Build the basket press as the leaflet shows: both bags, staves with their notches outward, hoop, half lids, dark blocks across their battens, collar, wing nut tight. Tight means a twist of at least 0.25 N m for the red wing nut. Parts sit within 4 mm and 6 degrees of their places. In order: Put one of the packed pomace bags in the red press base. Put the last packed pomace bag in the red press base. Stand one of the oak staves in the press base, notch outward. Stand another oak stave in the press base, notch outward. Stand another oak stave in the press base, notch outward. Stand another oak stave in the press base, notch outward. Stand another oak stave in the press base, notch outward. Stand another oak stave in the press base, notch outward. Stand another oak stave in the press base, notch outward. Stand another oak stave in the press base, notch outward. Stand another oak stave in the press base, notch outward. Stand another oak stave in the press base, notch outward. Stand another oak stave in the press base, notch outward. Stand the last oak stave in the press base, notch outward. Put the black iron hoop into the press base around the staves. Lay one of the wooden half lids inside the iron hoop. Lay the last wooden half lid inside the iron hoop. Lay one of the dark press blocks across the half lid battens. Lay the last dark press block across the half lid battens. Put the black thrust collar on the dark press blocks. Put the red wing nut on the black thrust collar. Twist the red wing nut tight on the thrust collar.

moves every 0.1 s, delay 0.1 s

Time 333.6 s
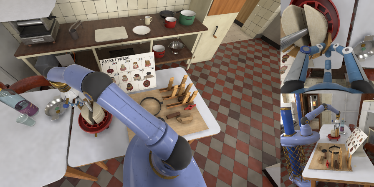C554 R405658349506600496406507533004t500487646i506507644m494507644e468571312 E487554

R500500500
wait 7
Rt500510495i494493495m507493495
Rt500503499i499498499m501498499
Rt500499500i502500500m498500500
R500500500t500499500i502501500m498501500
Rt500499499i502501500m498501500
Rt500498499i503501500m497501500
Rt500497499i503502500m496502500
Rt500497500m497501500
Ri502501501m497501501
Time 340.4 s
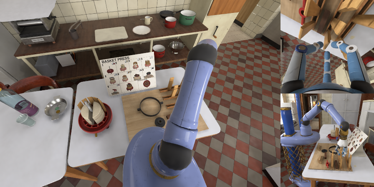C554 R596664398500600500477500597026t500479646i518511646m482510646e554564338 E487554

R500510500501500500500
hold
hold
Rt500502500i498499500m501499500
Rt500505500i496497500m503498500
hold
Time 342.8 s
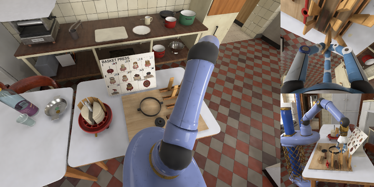C554 R596652398500600501477499597005t500486646i507505644m493506643e553561336 E487554

R497440499499499500500
R486444496499497500500
R473451492499494500500
R458465488500491500500t500516491i497488494m502490496
R448478484499488500500t500515493i489492492m510493493
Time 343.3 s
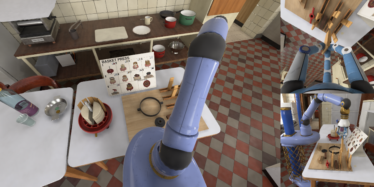C554 R588623395501600501471499596005t500486647i506505644m493505643e548549327 E487554

R443486482499487500500
R442490483499487500500
R441492482499486500500
R441492482499486500500
R441492482499487500500
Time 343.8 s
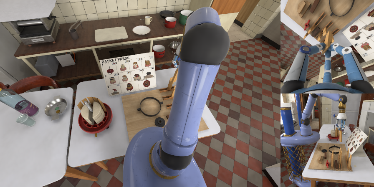C554 R556616385502600501448500585005t500487647i506506644m493506643e535536310 E487554

R441492482499487500500
R441492482499487500500
R441492482499487500500
R441492481499487500500
R442492482499487500500
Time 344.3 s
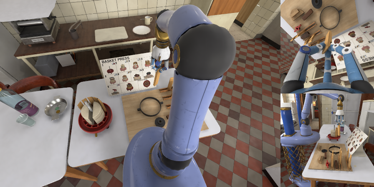C554 R524612376503600501429501570005t500487647i506506644m493506643e528531297 E487554

R442492482499486500500
R442492482499487501500
R442492482499487501500
R442492482499487500500
R442492482499487500500i490490492
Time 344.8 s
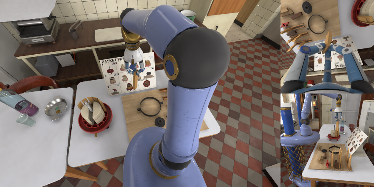C554 R491607365504600501413503549005t500487647i506506644m493506643e523530292 E487554

R443492482499487500500
R443493483499487500500
R442493483500487501500
R442492482500487501500m508491494
R443492482499487500500
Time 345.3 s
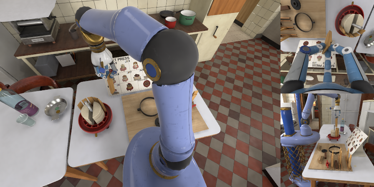C554 R459603355504600501404504526005t500487647i506506644m493506643e514532296 E487554

R443493482499487500500
R443494482499487501500
R443496482499487501500
R443501483500488500500
R444509483500488500500
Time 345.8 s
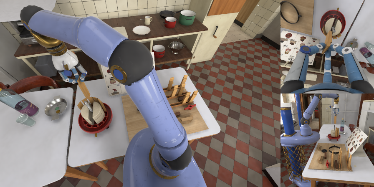C554 R427599345505600501400505501005t500486647i506506644m493506643e496541304 E487554

R446517483500488501500
R456530486500490501500
R467543490500492500500
R481553495500495501500i491489492
R492558499500498501500e496505501
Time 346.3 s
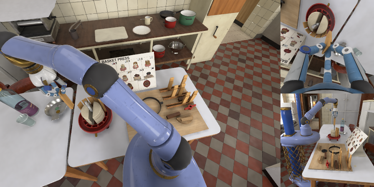C554 R403616337506600501402506482005t500486647i506506644m493506643e475559307 E487554

R500556501
R502552501
R505542501
R506532502
R504521501
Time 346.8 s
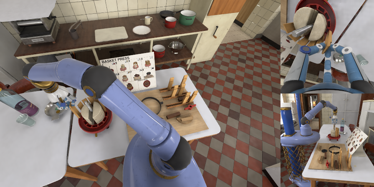C554 R403644338506600501402506482005t500486647i506506644m493506643e473562308 E487554

R502512500
R501506500
R501503500
hold
R500501500
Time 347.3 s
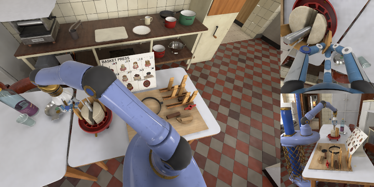C554 R404649338506600501402506482005t500486647i506506644m493506643e473563309 E487554

hold
hold
R500499500
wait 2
R501502501501500500500
R502504502502500499500t500514492i491488492m507490493
R502504502
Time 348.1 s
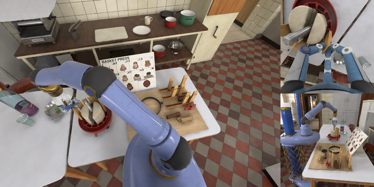C554 R404650338506600502402506482005t500486647i506506644m493506643e472563309 E487554

R501504501501500499500
R501505501501500499500
R501505500501499499500
R501505500
R500505500
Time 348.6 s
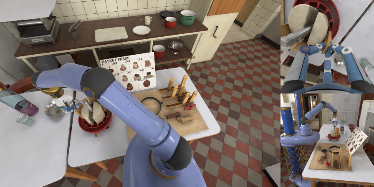C554 R404652339508600504402508481004t500486646i506506644m493506643e471564309 E487554

R500506500
R500499500i492489493m507491495
R500499501m509493494
hold
Ri490492493m509493494
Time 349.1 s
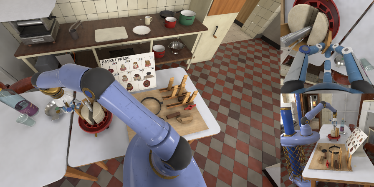C554 R404653339508600504402508481004t500486646i506505644m493506643e471564309 E487554

hold
hold
R501496500
R501494500500501500500
R501495499
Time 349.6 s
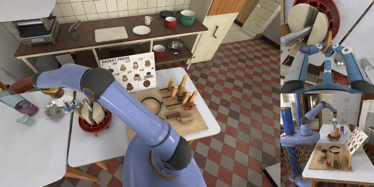C554 R404652339508600504402508481004t500486646i505506644m493506643e471564309 E487554

R500497499
R500498500
hold
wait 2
R500500500
R500503500500499500500
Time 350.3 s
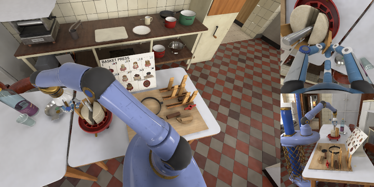C554 R404651339508600504402508482004t500486646i505506644m493506643e472564308 E487554

R500505501
R500505501
R500505500
R500505499
R500505500
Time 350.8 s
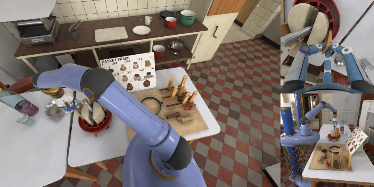C554 R404653339508600504402508481004t500486646i505506644m493506643e471565309 E487554

R501505500
R501505500
R500505500
R500505500
R500505500
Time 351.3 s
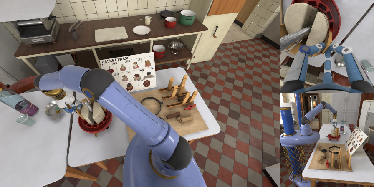C554 R404656339508600504402508481004t500486646i505506644m493506643e470566309 E487554

R500504500
R500502500
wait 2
Rt500508497i494495496m505496497
Rt500501500i499499500m501500500
Rt500499500i501500500m499500500
Rt500499500i501501500m499501500
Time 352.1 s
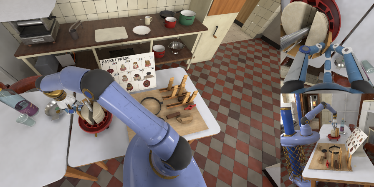C554 R404658339508600504402508481007t500484647i506507644m493507644e470566309 E487554

Rt500498499i502501499m498501499
Ri502501500m498501500
Rt500498499i502501500m499500500
Rt500499500i502501500
Ri505501502m496501502
Ri506501502m495501502
Rt500499500i506501502m495502502
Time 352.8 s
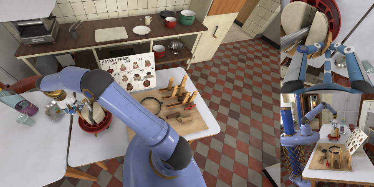C554 R404658339508600504402508481014t500482646i511508645m489508644e470566309 E487554

Rm496501502
hold
R500493500i502500501
R500479500
R503464501
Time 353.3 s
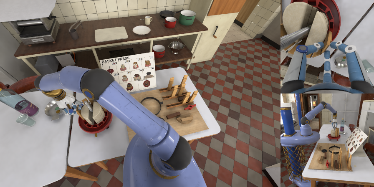C554 R404656339508600504402508481021t500481646i516509646m484509646e470566309 E487554

R507451502500501500500
R516450505500505500500t500498500i502501500m497501500
R531462510500509501500
R545476515500512501500m498501500
R554489518500514500500
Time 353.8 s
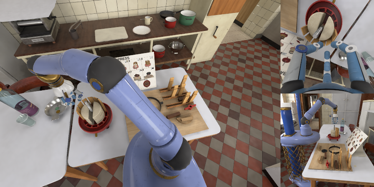C554 R415633342506600504401506490025t500479646i518510647m482510646e480554307 E487554

R558500519500516500500
R560506519500516501500
R560508519500516501500
R559509519500516500500
R559510520500516500500
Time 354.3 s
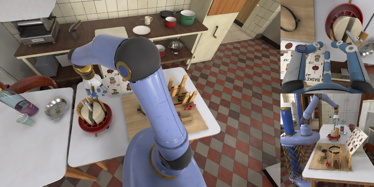C554 R447635353505600503402504521026t500479646i518510647m482510646e500540305 E487554

R559510519500516500500
R559510519500516500500
R559510519500516500500
R559510519500516501500
R559509519501515501500
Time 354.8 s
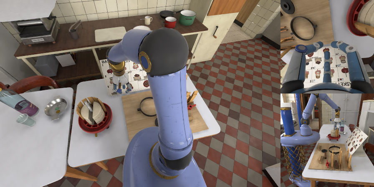C554 R480641363503600502413502549026t500479646i518510647m482510646e513535304 E487554

R559510519500515500500
R559510519500516500500
R558510519500516500500
R559510519500516500500
R558510519501516500500
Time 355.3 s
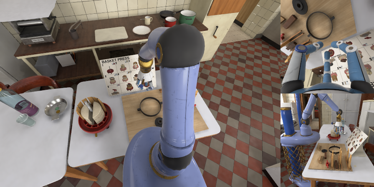C554 R513647374502600501432501573026t500479646i518510647m482510646e521536308 E487554

R558510519501516500500
R559510519500516500500
R559510519500515500500
R558510519500515500500
R557510518500516500500
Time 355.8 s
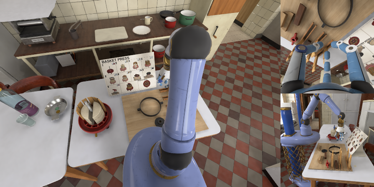C554 R545652384501600500457500590026t500479646i518510647m482510646e531541319 E487554

R552509516501515500500e517517520
R542508513501511500500e514515516
R529507509501507500500
R513508504
R502508501
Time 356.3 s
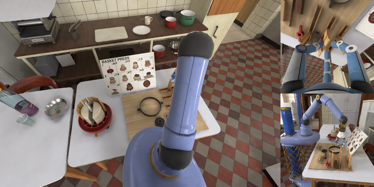C554 R568657392500600500477500597026t500479646i518510647m482510646e540550329 E487554

R499505500
R499502500
R500501500500501500500
hold
hold
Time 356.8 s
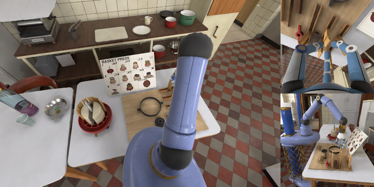C554 R568659392500600500478500598026t500479646i518510647m482510646e541551331 E487554

R499508500
R498516500
R499518500
R500515500
R500509500
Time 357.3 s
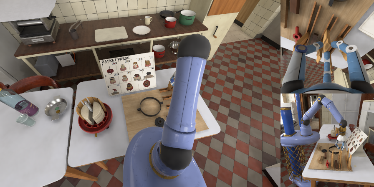C554 R568666392500600500478500598026t500479646i518510647m482510646e541553333 E487554

hold
R500500500
Rt500502500i497499500m502499500
Rt500504500i495498500m504498500
Rm504498500
Rt500504500i495497499m504498500
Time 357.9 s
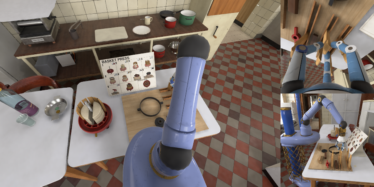C554 R568667392500600500478500598022t500481646i516509647m483509646e542555334 E487554

Rt500504501i495497500m504498500
Rt500504500m504498500
Rt500499500i500499500m504497500
Rm505497500
Ri501500499m505497499
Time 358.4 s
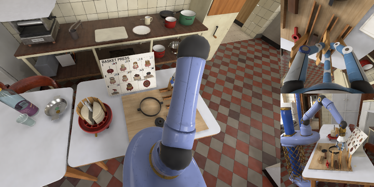C554 R568667392500600500478500598012t500484647i511507647m488507647e542554334 E487554

Rm505496500
Rm505496499
Rt500503499i497499499m503497498
Rt500509496i491495495m509494493
Rt500514494i485491491m514491489
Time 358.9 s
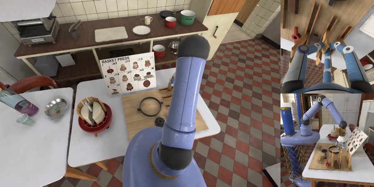C554 R568667392500600500478500598010t500482647i512507646m494505647e542554334 E487554

Rt500515493i485491491m515489489
hold
hold
R500484500
R498469499500501500500
R488460495500503500500
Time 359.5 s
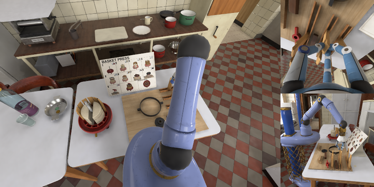C554 R568665392500600500478500598004t500485646i507505644m496504646e541553332 E487554

R476458491500504500500
R462464485499507500500
R452472481499509500500
R446476479499510501500
R445479477499511501500
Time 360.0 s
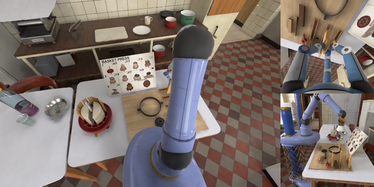C554 R552645386500600501489499599004t500485646i507505644m496504646e532541318 E487554

R444480477498511501500
R444480478498510501500
R445479478499510501500
R444479477499511501500
R444480477498511501500
